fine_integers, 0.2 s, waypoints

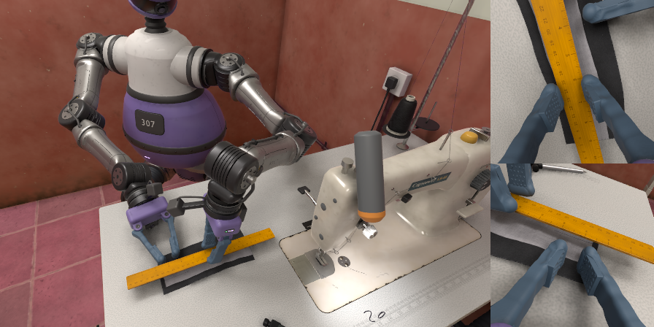R 602 325 778, 58 75 -33, 79 -61 0, 13. L 575 416 802, 13 -15 -98, -74 -67 0, 22. Camera 882 566 1301, -75 -22 -63, -31 95 4
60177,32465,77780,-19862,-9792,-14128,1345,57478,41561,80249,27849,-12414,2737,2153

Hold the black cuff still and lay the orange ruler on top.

60223,32440,77392,-19927,-9802,-14075,1354,57550,41556,78393,27841,-12408,2743,1402
